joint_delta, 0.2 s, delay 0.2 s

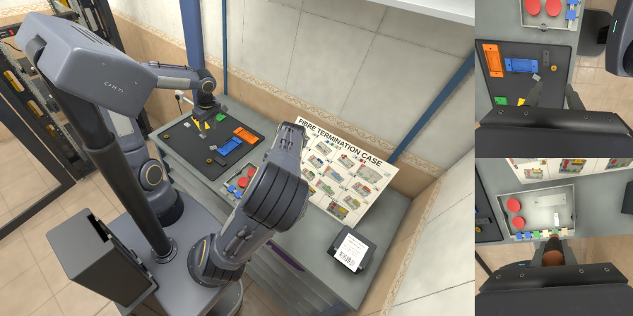R joints -38 13 -19 108 -13 66 25, 380 -137 227, 0 5 -100, 0 -100 -5, 29. L joints 21 9 34 107 -26 73 -67, 382 220 233, -1 0 -100, -100 0 1, 46. Torso joints 575. Base. Camera -74 -364 902, 48 44 -76, 69 -72 2

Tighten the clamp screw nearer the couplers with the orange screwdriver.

R504529494530478454349471 L500500500501500499500500 B500500500
